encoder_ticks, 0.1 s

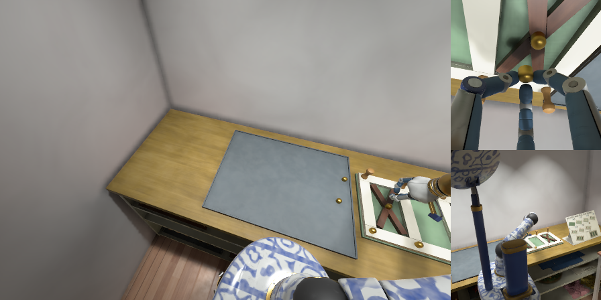R joints 72 65 53 76 -40 48 -98, 557 -356 86, 33 10 -94, 18 97 17, 13, tips 0 -18 145, 16 9 146, -6 4 142. Torso joints 577. Base. Camera 12 176 776, 60 21 -78, 33 -94 0
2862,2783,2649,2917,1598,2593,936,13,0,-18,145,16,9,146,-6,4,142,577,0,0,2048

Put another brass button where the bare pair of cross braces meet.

2880,2819,2648,2835,1606,2632,869,0,0,-12,143,10,-1,142,-6,4,141,577,0,0,2048
